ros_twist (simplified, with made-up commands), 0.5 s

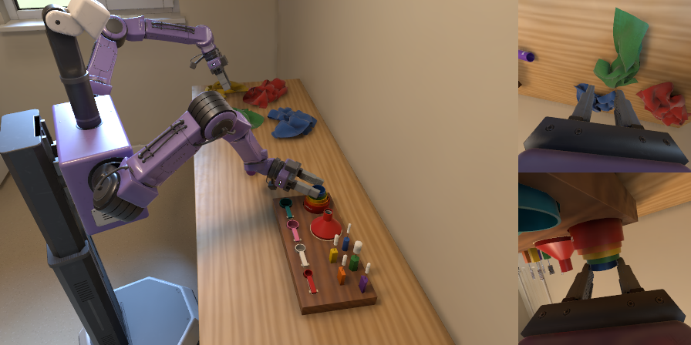R 618 -280 104, 66 -71 -26, 74 68 1, 44. L 595 374 178, 30 -30 -91, 45 88 -15, 37. Base. Camera 69 -991 844, 35 71 -61, 90 -45 0

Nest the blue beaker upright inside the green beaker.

right_twist: {linear: {x: 0.000, y: 0.000, z: 0.000}, angular: {x: 0.00, y: 0.00, z: 0.00}}
right_gripper: {position: 0.058}
left_twist: {linear: {x: 0.000, y: 0.000, z: 0.000}, angular: {x: 0.00, y: 0.00, z: 0.00}}
left_gripper: {position: 0.037}
cmd_vel: {linear: {x: 0.000, y: 0.000}, angular: {z: 0.000}}
